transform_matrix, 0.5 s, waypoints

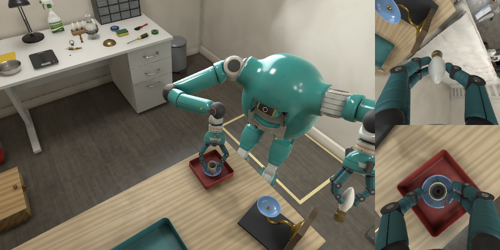R 473 -90 59, 43 26 -87, 51 -86 0, 55, tips 0 -37 145, 12 35 147, -12 35 147. L 507 369 302, 48 15 -87, -40 91 -7, 25, tips 0 22 146, 12 -20 147, -12 -20 146. Base. Camera 1078 207 968, -57 -41 -71, -59 80 1
right matrix: 0.744 0.512 0.429 0.473 0.442 -0.859 0.259 -0.090 0.501 -0.003 -0.865 0.059; gripper: 0.055; thumb: 0.000 -0.037 0.145; index: 0.012 0.035 0.147; middle: -0.012 0.035 0.147
left matrix: -0.781 -0.402 0.479 0.507 -0.379 0.913 0.148 0.369 -0.497 -0.066 -0.865 0.302; gripper: 0.025; thumb: 0.000 0.022 0.146; index: 0.012 -0.020 0.147; middle: -0.012 -0.020 0.146
base: 0.000 0.000 0.000

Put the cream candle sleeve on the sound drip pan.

right matrix: 0.744 0.512 0.429 0.473 0.442 -0.859 0.259 -0.089 0.501 -0.003 -0.865 0.044; gripper: 0.052; thumb: 0.000 -0.035 0.145; index: 0.012 0.034 0.147; middle: -0.012 0.034 0.147
left matrix: -0.780 -0.402 0.480 0.507 -0.379 0.913 0.148 0.369 -0.498 -0.066 -0.865 0.302; gripper: 0.011; thumb: 0.000 0.006 0.140; index: 0.012 -0.007 0.142; middle: -0.012 -0.008 0.141
